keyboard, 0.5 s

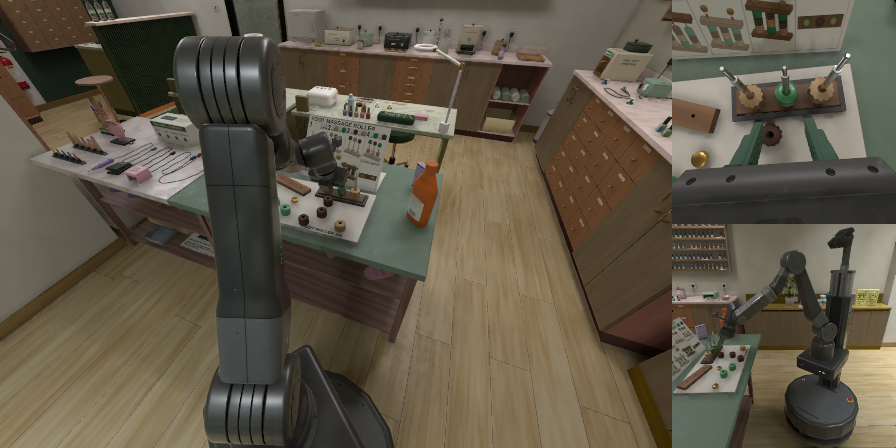R -5 507 715, 18 87 47, 94 0 -35, 49. Base. Head -32 43. Camera 594, 0 68 73, 100 0 0

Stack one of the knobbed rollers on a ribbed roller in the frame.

> a18 f7 w6
